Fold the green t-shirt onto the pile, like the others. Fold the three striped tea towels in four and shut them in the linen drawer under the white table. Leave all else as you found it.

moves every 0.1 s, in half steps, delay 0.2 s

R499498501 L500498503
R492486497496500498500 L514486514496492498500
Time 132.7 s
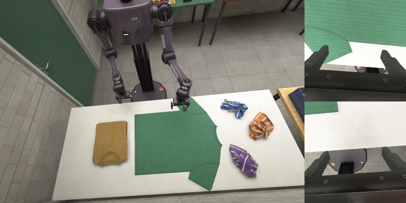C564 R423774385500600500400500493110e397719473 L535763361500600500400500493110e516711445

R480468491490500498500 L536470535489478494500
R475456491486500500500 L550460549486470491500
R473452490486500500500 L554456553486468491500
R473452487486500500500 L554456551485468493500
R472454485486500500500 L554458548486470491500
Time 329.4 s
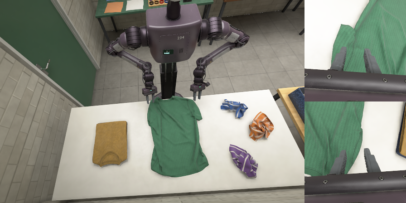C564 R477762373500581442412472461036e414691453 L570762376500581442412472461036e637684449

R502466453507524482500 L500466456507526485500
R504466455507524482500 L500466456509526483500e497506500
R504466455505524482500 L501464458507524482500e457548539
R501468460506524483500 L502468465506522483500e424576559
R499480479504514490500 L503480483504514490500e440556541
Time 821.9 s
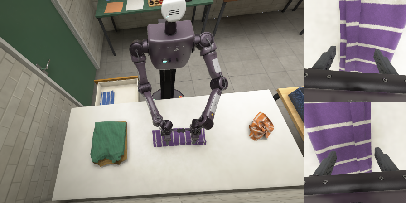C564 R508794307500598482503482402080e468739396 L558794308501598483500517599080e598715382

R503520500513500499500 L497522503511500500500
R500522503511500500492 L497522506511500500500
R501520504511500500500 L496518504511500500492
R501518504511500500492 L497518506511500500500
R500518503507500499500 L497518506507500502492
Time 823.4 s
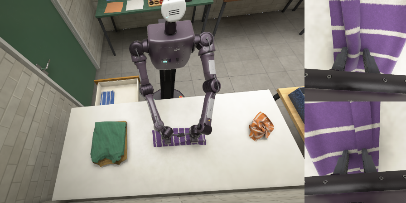C564 R508804307500600497503497400027e472733388 L557804308500600497500503600026e585713376

R498500504
R498502504 L501500504
R498504504 L500502503
R500504503
R498506504
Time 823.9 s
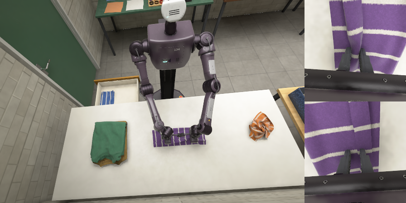C564 R508804307501600497503497400019e472733388 L557804308500600497500503600016e584713376

L500502506
R498504504
R498504504500500500507 L500502503500500500510
R500504500 L500502500
R499504496501500501516 L500502497500500500518
R500504494 L502502496
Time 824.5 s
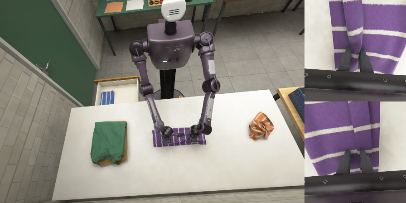C564 R508805307500600497503497400019e472733388 L557805308500600497500503600017e584712376

R500504494501500499524 L502502496500500500508
R500504494 L500502494500500500500
R499504496500500500511 L500502494500500500508
R499504496 L500502494
R499502496501500501508 L502502496500500500507
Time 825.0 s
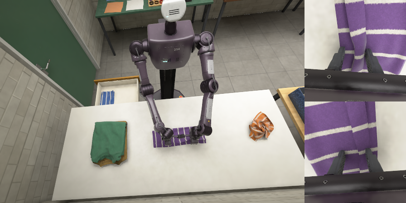C564 R508805305501600498503498400042e473730385 L557804306500600498500502600043e579710375

R500500494 L503502494
R500502494500500500507 L502502496499500499508
R500502494 L502502496
R502502496500500500508 L501502499500500500508
R500502494 L500502497
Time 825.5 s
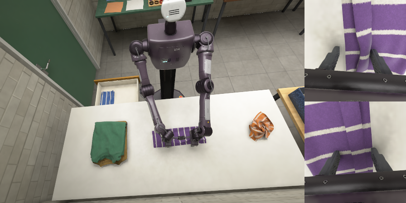C564 R509805302500600499503499400066e474727382 L557805303500600499500501600066e570705372

R500502494500500500508 L501502499500500500508
R500502494 L502502496
R500502494 L503502497
L503502500
hold
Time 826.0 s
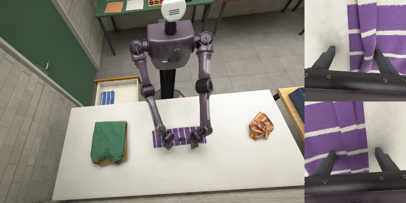C564 R509805300500600500503500400082e476722378 L557805301500600500501500600082e569704372

hold
hold
R498484504496500498500 L501482501492500500500e523518506
R498466507490500498500e480530519 L501464507489498500500e555534514
R500458508490500498500e483526519 L500460523493500498500
